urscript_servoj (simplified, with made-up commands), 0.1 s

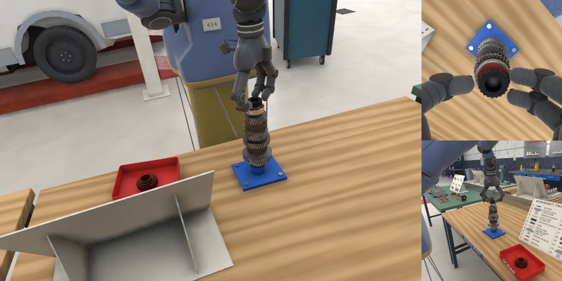R joints 130 26 -116 123 -65 25 55, 611 -59 253, 1 0 -100, -63 78 0, 41, tips 0 -33 159, 15 31 160, -15 31 160. Torso joints 609. Base. Camera 1253 -279 631, -81 11 -58, 23 96 -13
servoj([2.2640, 0.4529, -2.0326, 2.1466, -1.1263, 0.4361, 0.9658])
rq_move(186)
set_thumb([0.000, -0.033, 0.159])
set_index([0.015, 0.031, 0.160])
set_middle([-0.015, 0.031, 0.160])
set_torso([0.609])
set_base([0.000, 0.000, 0.0000])

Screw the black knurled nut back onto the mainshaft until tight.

servoj([2.2778, 0.4478, -2.0527, 2.1472, -1.1022, 0.4413, 0.5414])
set_base([0.000, 0.000, 0.0001])
